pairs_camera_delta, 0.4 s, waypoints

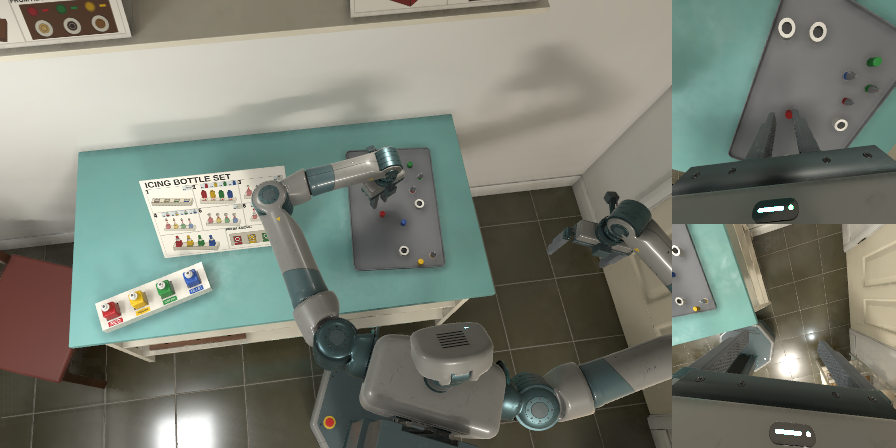R 645 85 1420, -2 37 93, 96 25 -8, 128. L 138 -74 1716, -3 38 93, 81 -54 24, 31. Base. Camera 1659, 2 -36 -93

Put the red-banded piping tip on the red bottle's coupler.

R: position x=+1 y=+0 z=+0 rotation rx=+0.1 ry=-0.1 rz=+0.0 | L: position x=+128 y=-63 z=+59 rotation rx=+0.7 ry=+0.4 rz=+0.0 | base forward=+0 left=+0 turn_left=+0.0
